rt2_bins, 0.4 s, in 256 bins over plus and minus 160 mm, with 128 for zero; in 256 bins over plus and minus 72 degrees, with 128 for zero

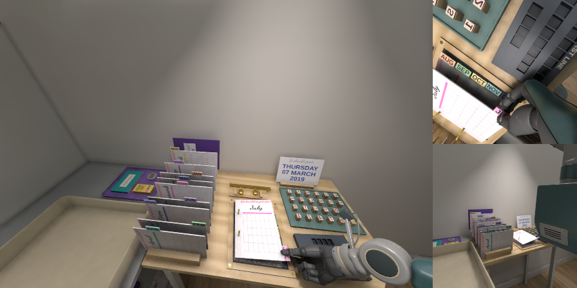R 328 -217 54, 23 92 -32, 6 -34 -94, 0, tips 15 40 124, 24 54 126, 7 52 125, -10 43 55, -22 42 51. Base. Camera 140 -5 581, 84 0 -55, 0 -100 0

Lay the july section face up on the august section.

0 128 128 127 123 129 127 255 128 128 128 128 128 128 128 128 128 128 128 128 128 128 128 128 128 128
